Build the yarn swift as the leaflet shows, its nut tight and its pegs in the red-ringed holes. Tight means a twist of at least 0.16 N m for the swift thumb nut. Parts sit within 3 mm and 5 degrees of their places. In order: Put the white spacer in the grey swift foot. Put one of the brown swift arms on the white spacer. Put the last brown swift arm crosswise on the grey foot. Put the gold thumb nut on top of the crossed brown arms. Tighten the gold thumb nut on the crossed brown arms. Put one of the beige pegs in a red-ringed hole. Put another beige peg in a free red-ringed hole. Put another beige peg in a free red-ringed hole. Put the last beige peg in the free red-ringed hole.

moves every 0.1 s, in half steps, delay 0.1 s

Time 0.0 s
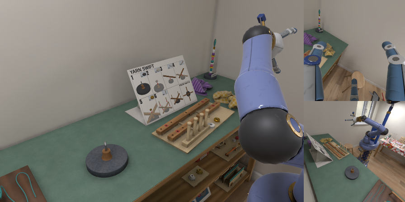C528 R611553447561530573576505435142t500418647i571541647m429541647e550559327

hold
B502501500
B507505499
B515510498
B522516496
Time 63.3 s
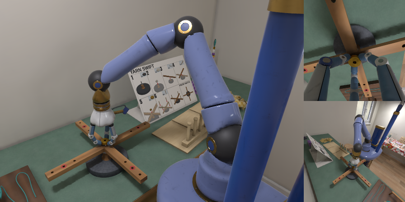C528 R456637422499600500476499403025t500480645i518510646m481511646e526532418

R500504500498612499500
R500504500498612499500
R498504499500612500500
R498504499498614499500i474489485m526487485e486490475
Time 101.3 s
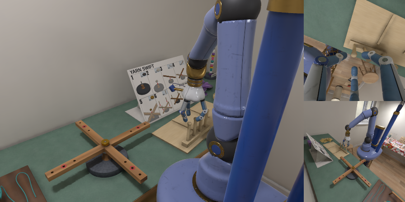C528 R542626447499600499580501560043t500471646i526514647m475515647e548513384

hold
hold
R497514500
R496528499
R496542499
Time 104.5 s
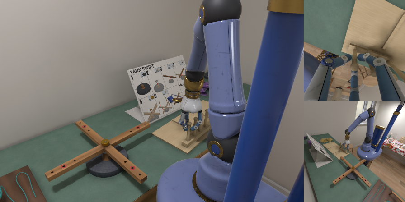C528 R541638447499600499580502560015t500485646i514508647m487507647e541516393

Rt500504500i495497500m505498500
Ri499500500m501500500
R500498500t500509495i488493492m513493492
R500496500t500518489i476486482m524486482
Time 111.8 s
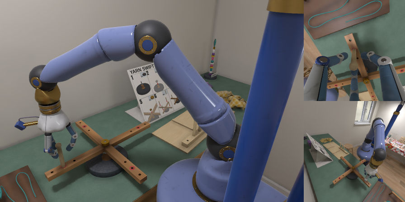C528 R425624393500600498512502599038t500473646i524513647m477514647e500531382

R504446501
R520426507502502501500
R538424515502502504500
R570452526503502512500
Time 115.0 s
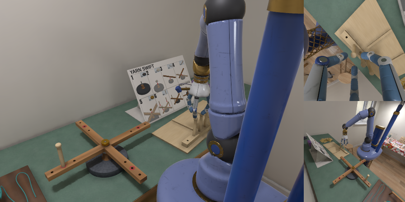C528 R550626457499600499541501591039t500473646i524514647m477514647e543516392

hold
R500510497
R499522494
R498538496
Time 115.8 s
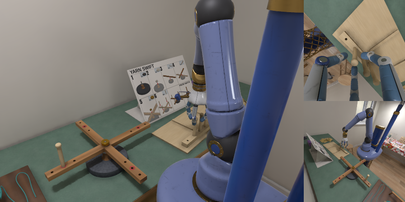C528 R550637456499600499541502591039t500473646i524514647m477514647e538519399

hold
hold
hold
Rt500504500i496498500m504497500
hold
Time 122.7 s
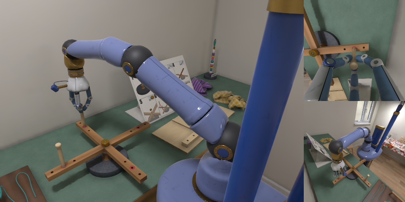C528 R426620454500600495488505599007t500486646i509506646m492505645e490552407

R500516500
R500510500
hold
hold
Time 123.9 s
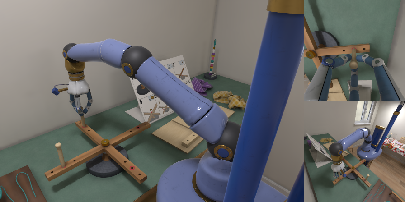C528 R426623454500600495488505599013t500483646i512508646m489506646e490553407

Rt500489500i511506500m488507501
Rt500494501i507504501
R501496498
R501474498i501500501
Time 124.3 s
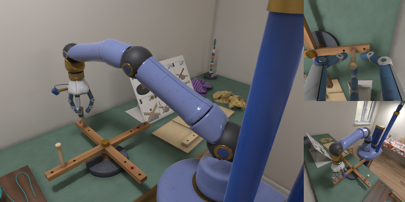C528 R426623454500600495488505599038t500472646i523514646m478513646e490553406

R503448500
R509424501502500501500m499500500
R522418504502498504500
R549446504509494509500
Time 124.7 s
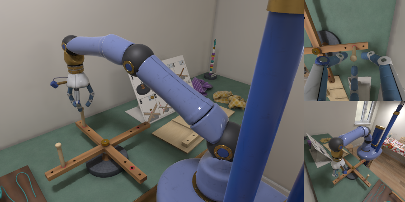C528 R428611454499600496488503599039t500472647i524514647m477514646e493548406

R577484506512492514500
R594504506517488517500e587398445
R602508510523486519500
R607510506527482517500
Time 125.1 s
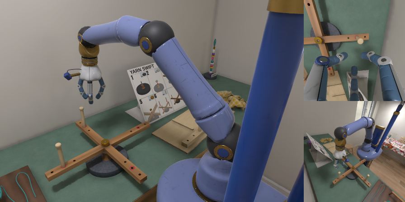C528 R443608456488599506481491598039t500472647i524514647m476514646e511527395

R611512507526480512500
R611514507523480506500
R610514508518478499500
R612512509514476491500
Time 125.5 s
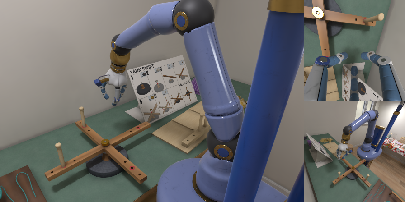C528 R466610458477595522469472591039t500472647i524514647m476514646e531517387

R612512512511476485500
R611514511507476483500
R609514510507476483500
R609512510507476483500
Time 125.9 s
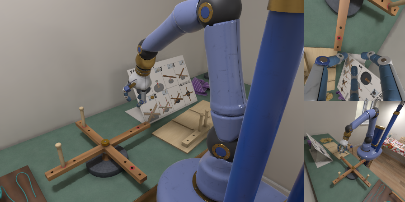C528 R490613460481595525450468580039t500472647i524514647m476514646e541514383

R611512511507476480500
R609512513505476479500
R609512513504476481500
R611512514497476480500
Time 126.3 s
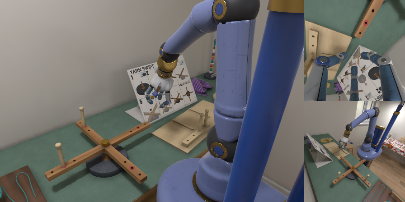C528 R514615462488595527432472568039t500472647i524514647m476514646e548513380

R611512514488478479500
R608512514481480482500
R610512515476480482500
R608514514473482486500
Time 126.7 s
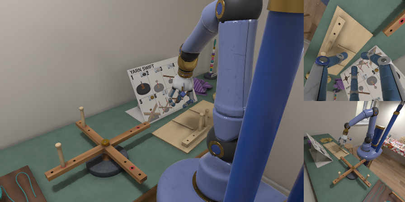C528 R537618464495598517419486557039t500472647i524513647m476514646e547514386

R603516515474486491500
R583524511481490496500
R551536508490494497500
R523534502496496499500
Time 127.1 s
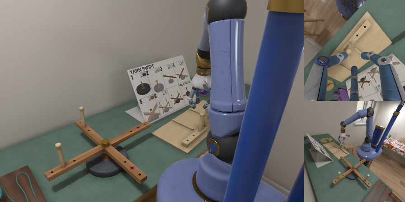C528 R557623466499600501413499550039t500472647i524513647m476514646e545517398

R507518500498498499500
hold
hold
R498508499
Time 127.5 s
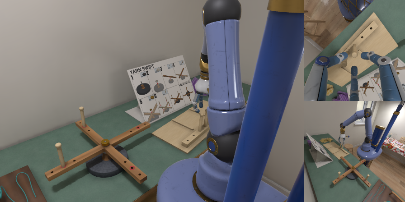C528 R559626466499600500413500549039t500472647i524513647m476514646e544518400

R500520497
R500536497
R501546498
R500542500
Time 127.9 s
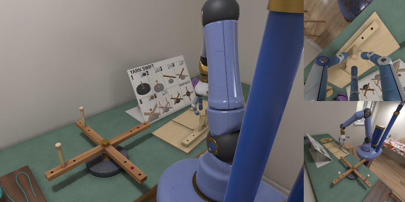C528 R559632466500600499413500548039t500472647i524513647m476514646e543520404

R500532500
R500516500
hold
hold
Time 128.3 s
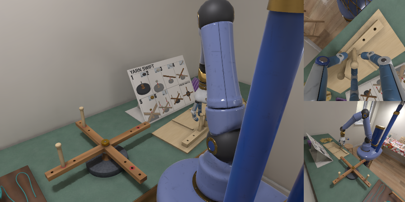C528 R559637466500600500413500549039t500472647i524513647m476514646e543521407

hold
Rt500505500i495497500m504498500
hold
Rt500505500m504498500
Rt500505500i495497500m504498500
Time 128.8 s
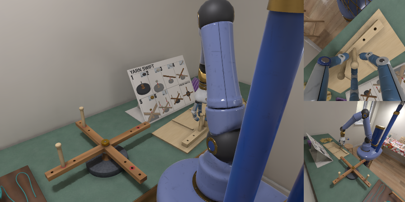C528 R559637466500600500413500549030t500477647i519511647m480512646e543521407

Rt500505500i495497500m504498500
Rt500505500i495497500m504498500
Rt500505500i495497500m504498500
Rt500505500i495497500m504498500
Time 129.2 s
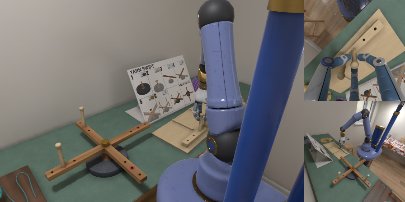C528 R559637466500600500413500549019t500483647i514508647m484510646e543521407

Rt500505500i495497500m504497500
Rt500505500i496498500m504497500
Rt500504500m504497500
Rt500506497i492495495m507496496
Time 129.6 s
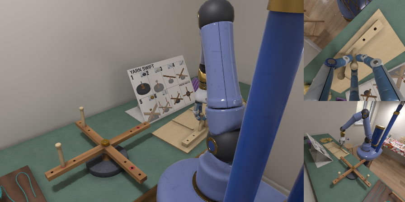C528 R559637466500600500413500549011t500488647i511506648m487508647e543521407

Rt500515491i480488486m519489487
Rt500522486i472484477m527485479
Rt500521487i473485479
R500496500t500523485i471483475m529483477
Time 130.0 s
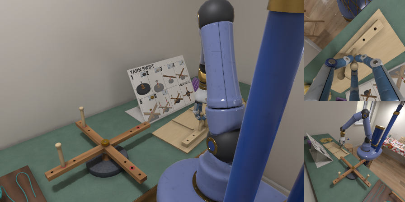C528 R559637466500600500413500549007t500489646i509505646m488507646e543521407

R500488500t500523484i470483474m529483476
R500480500
R500470500
R500458500
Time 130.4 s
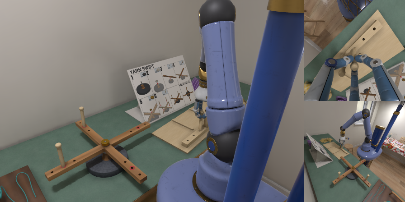C528 R559633466500600500413500549007t500490645i509505646m488507646e543520404

R501450498
R501446498
R500456500
hold
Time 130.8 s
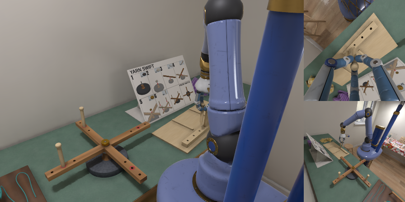C528 R559623465499600500413500549007t500490645i509505646m488507646e545517398

hold
R500500500
hold
R490496490503500500500
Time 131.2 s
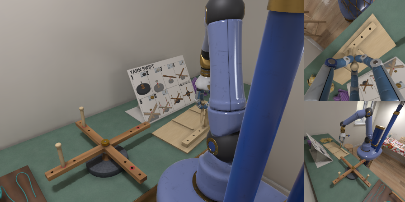C528 R559622465500600500413500549007t500490645i509505646m488507646e545517398

R474494474506500499500
R454490452510500500500
R438488433516500502500
R426488422521500505500
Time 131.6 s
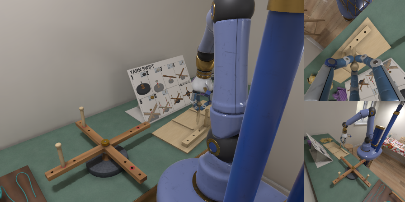C528 R550621457500600508413496548007t500490645i509505646m488507646e550513384

R422490416520500507500
R421490418511500508500
R422488421500500507500
R425488423491500506500
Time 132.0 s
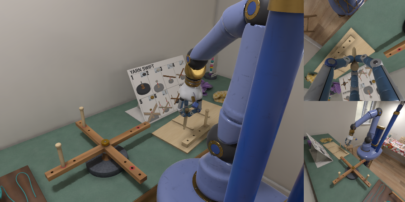C528 R533618439496598517413488548007t500490645i509505646m488507646e561513365

R425490426486500502500t500522486i469484475
R425490426484498501500
R424490425484498501500
R423490422488500503500
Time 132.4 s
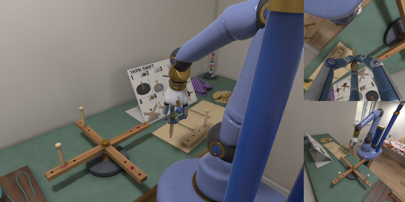C528 R517616423495599509413491548007t500490645i509505646m488507646e563513361

R420490420490500503500m530482475
R418488419492500501500
R418488419493500500500
R420490420492498497500
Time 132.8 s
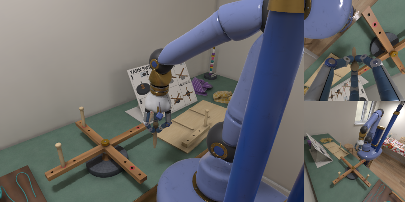C528 R501614406496600506413493549007t500490645i509505646m488507646e562513361

R420492422492498497500
R431500435494500495500
R451512452
R471516472496500499500
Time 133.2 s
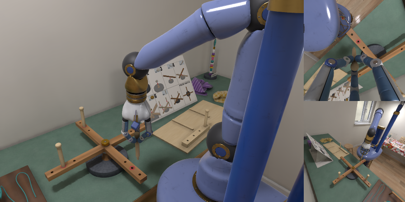C528 R487614393500600503413498549007t500490645i509505646m488507646e554512366

R489510487
Ri469485475
hold
hold
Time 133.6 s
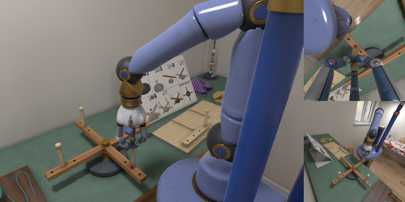C528 R486616391499600502413499549007t500490645i509505646m488507646e553512367

R496504499
R492508497
R494508495
R494508495
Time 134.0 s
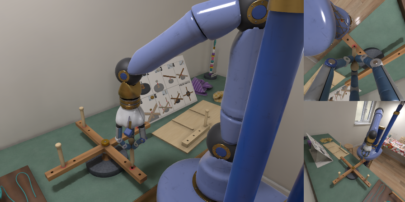C528 R485617390499600502413499549007t500490645i509505646m488507646e551512368

R497508498
R498506499
R500506500
R500508500i468486475
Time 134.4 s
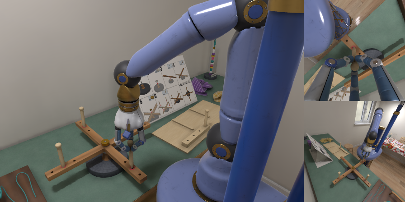C528 R484619390499600502413499549007t500490645i509505646m488507646e550512369

R500512500
R500514500
R500516500
R500516500
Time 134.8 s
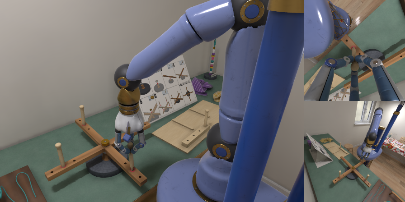C528 R484622390499600502413499549007t500490645i509505646m488507646e548512370

R500510500
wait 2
Rt500516490i475489482m524486482
Rt500506497i491496495m509495495
Rt500499500i501500500m500500501
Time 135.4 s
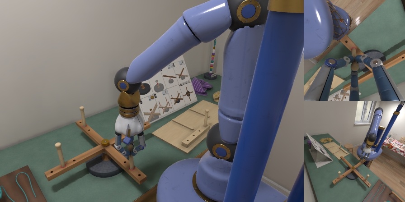C528 R484623390499600502413499549007t500490645i509505646m488507646e548512370

Rt500499500i501501500m499500500
Rt500498500i501501500m499501500
Rt500498499i501501499m499501499
Rt500494500i506504500m496503500
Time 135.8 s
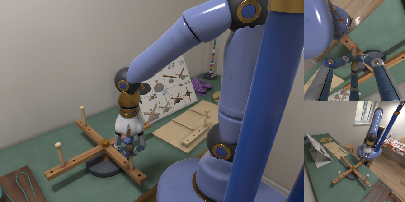C528 R484623390499600502413499549013t500487646i511506646m486509647e548512370

Rt500488501i512507500m490506500
Rt500488501
Rm494503500
Rt500496500
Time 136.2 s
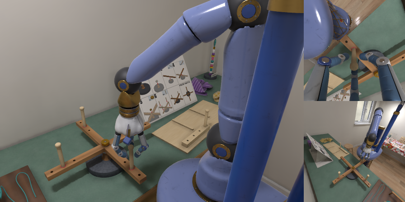C528 R484623390499600502413499549036t500474646i522513646m477514646e548512370

hold
R502496501
R502474501
R500448503
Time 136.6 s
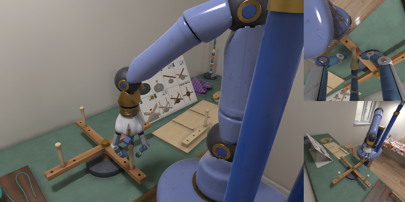C528 R484621390499600502413499549038t500473646i523513646m476514647e549512369

R505426516
R510420537502502501500
R518446570504506508500
R528478597507510515500
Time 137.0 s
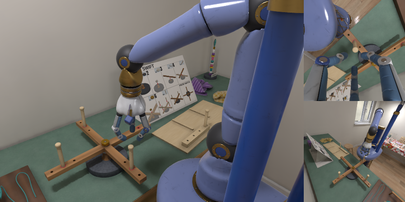C528 R486607398496600503414495550038t500473646i523513646m476514647e557512365

R535496609511512518500
R543502608516514519500
R553504600518516516500
R565504594519518511500e523504489
